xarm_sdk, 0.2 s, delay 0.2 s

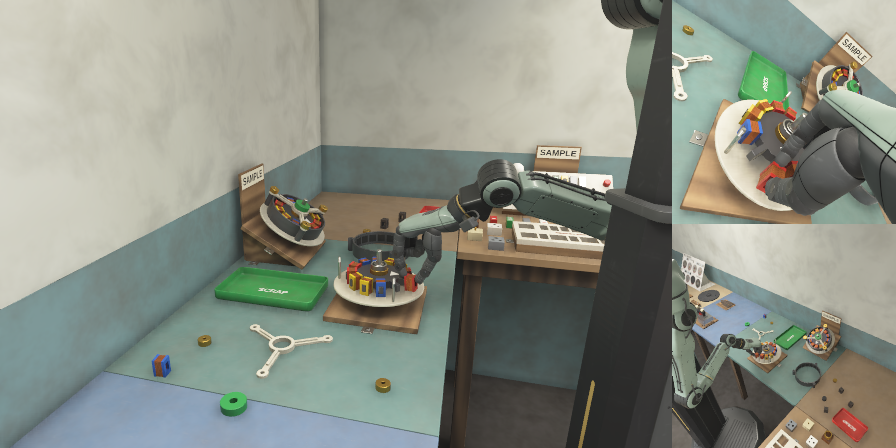R 189 344 99, 10 11 -99, 63 76 15, 8, tips 20 36 149, 22 72 150, 8 54 76, -13 52 67. Base. Camera -690 608 512, 94 -11 -32, -12 -99 0
arm.set_servo_cartesian([189.3, 344.1, 98.6, 171.4, 0.2, 140.1])
arm.set_gripper_position(60)
arm.move_thumb(19.8, 35.7, 148.6)
arm.move_index(21.9, 72.0, 150.2)
arm.move_middle(8.1, 53.9, 76.0)
arm.move_ring(-13.5, 51.8, 67.1)
base.move(0.0, 0.0, 0.0)

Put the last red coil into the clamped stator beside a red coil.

arm.set_servo_cartesian([196.5, 352.5, 96.5, 171.6, 0.3, 140.0])
arm.set_gripper_position(0)
arm.move_thumb(20.4, 44.1, 146.7)
arm.move_index(22.6, 65.8, 148.6)
arm.move_ring(-13.4, 51.8, 67.0)
